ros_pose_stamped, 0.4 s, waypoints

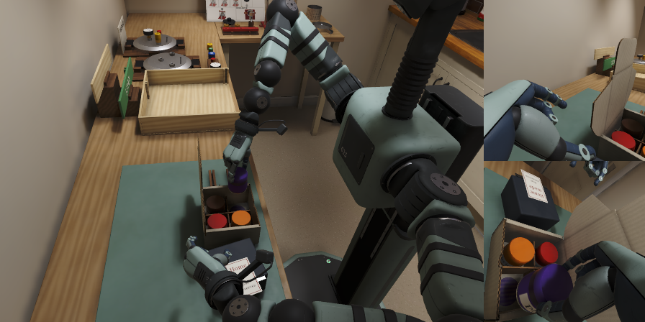R 417 -50 1014, -2 -1 -100, 68 73 -2, 32, tips 13 9 105, 13 69 106, 6 38 52, -8 36 47. L 514 200 1054, -23 -78 -58, -89 42 -20, 40, tips 13 -3 104, 13 -75 106, 5 -37 62, -9 -34 55. Base. Camera 534 580 1619, -15 -74 -66, -99 16 5
right_pose: {position: {x: 0.4167, y: -0.0497, z: 1.0142}, orientation: {x: -0.365, y: -0.931, z: 0.006, w: 0.006}}
right_gripper: {position: 0.0322}
right_thumb: {thumb_x: 0.0125, thumb_y: 0.0088, thumb_z: 0.1045}
right_index: {index_x: 0.0126, index_y: 0.0691, index_z: 0.1056}
right_middle: {middle_x: 0.0057, middle_y: 0.0382, middle_z: 0.0524}
right_ring: {ring_x: -0.0082, ring_y: 0.0358, ring_z: 0.0469}
left_pose: {position: {x: 0.5135, y: 0.2000, z: 1.0540}, orientation: {x: 0.436, y: -0.775, z: 0.317, w: 0.329}}
left_gripper: {position: 0.0401}
left_thumb: {thumb_x: 0.0126, thumb_y: -0.0030, thumb_z: 0.1045}
left_index: {index_x: 0.0127, index_y: -0.0746, index_z: 0.1055}
left_middle: {middle_x: 0.0055, middle_y: -0.0368, middle_z: 0.0625}
left_ring: {ring_x: -0.0086, ring_y: -0.0338, ring_z: 0.0551}
base: {forward: 0.0000, left: 0.0000, turn_left: 0.000}

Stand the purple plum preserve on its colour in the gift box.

right_pose: {position: {x: 0.4126, y: -0.0343, z: 1.0110}, orientation: {x: -0.382, y: -0.924, z: -0.001, w: 0.003}}
right_gripper: {position: 0.0169}
right_thumb: {thumb_x: 0.0139, thumb_y: 0.0243, thumb_z: 0.1029}
right_index: {index_x: 0.0139, index_y: 0.0532, index_z: 0.1037}
right_middle: {middle_x: 0.0057, middle_y: 0.0377, middle_z: 0.0531}
right_ring: {ring_x: -0.0082, ring_y: 0.0354, ring_z: 0.0472}
left_pose: {position: {x: 0.5286, y: 0.2089, z: 1.0496}, orientation: {x: 0.460, y: -0.751, z: 0.322, w: 0.348}}
left_gripper: {position: 0.0398}
left_thumb: {thumb_x: 0.0126, thumb_y: -0.0029, thumb_z: 0.1045}
left_index: {index_x: 0.0127, index_y: -0.0753, index_z: 0.1055}
left_middle: {middle_x: 0.0055, middle_y: -0.0368, middle_z: 0.0626}
left_ring: {ring_x: -0.0086, ring_y: -0.0338, ring_z: 0.0552}
base: {forward: -0.0001, left: -0.0001, turn_left: 0.000}
